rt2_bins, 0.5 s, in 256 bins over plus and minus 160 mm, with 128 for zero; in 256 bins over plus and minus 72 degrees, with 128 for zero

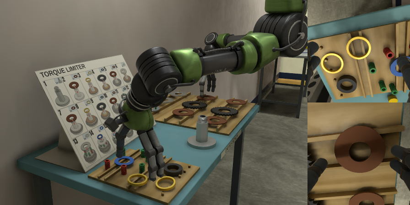R 435 -297 57, 0 0 -100, -6 -100 0, 94, tips 0 -57 146, 12 55 147, -12 55 147. L 345 487 67, 1 0 -100, 95 -32 1, 117, tips 0 68 146, 12 -66 147, -12 -66 147. Base. Camera 14 1018 392, 46 -85 -28, -88 -47 0

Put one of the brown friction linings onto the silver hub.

0 129 128 114 128 128 128 63 128 128 128 128 128 128 128 128 128 128 128 128 128 128 128 95 128 115 128 128 141 128 128 141 128 128 128 128
